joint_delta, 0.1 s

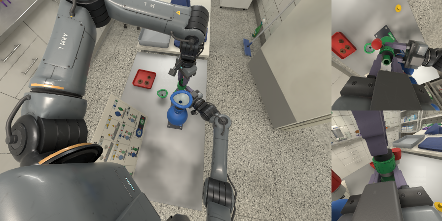R joints 38 -11 -36 53 -52 3 9, 516 273 923, 6 99 -14, 100 -6 0, 38. L joints 116 41 -121 97 -74 17 136, 516 275 997, 0 0 -100, -13 -99 0, 30. Torso joints 399. Base. Head 49 67. Camera 198 44 1508, 25 29 -92, 76 -65 0

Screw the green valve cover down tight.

R500500500500501501499462 L500500500500500500499470 B500500500 E499500
